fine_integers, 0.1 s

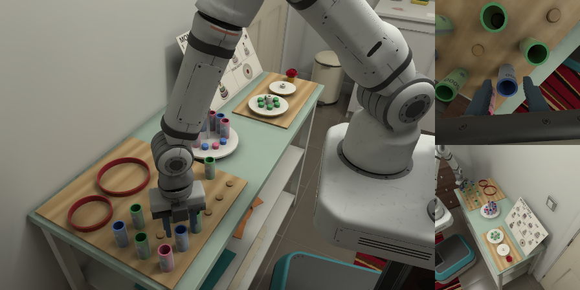R 468 257 826, -1 0 -100, -85 -53 1, 44. Base. Camera 238 690 1447, 25 -75 -62, -95 -32 0
46803,25700,82589,27447,-15188,-68,4442,0,0,0

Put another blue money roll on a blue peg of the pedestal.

46805,25735,82536,27501,-15208,-31,2442,-3,-2,2
